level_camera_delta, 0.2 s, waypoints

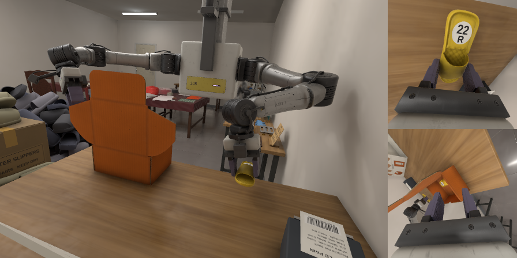R -394 142 671, 39 83 -40, -55 56 62, 40. L 171 274 510, 22 97 -10, 90 -24 -36, 51. Base. Camera 351, 2 30 95, 100 -8 0

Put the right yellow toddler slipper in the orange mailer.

R500500501501499501500 L452469519499467505494 B500500500
